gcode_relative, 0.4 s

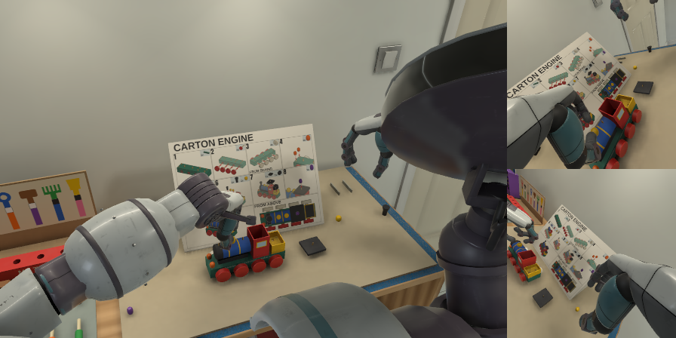R 653 -238 254, -3 6 -100, 91 41 -1, 60, tips 21 18 153, 34 98 155, 9 98 155. L 642 126 122, 6 -5 -100, -86 50 -8, 11, tips 24 -36 133, 26 -81 135, 9 -54 93. Base. Camera -66 326 822, 78 -28 -56, -33 -94 2

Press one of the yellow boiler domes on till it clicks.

T1 G91 G1 X0.0 Y0.0 Z0.0 A0.0 B0.0 C0.0 S60.3
T2 G91 G1 X-0.4 Y0.0 Z0.4 A0.0 B0.0 C0.0 S7.5
T2 M100 (thumb) -0.2 -3.3 0.0
T2 M100 (index) 1.0 3.9 0.1
